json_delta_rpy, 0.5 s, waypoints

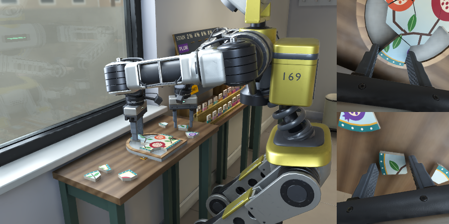R 344 -186 21, 0 0 -100, 90 45 0, 53. L 456 -4 32, -1 0 -100, -14 99 0, 47. Base. Camera -106 953 488, 39 -86 -32, -91 -40 -3

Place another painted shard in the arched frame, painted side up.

{"right": {"position": {"x": 0.2, "y": 0.0, "z": 1.1}, "grip": 0.33}, "left": {"grip": 0.57}}
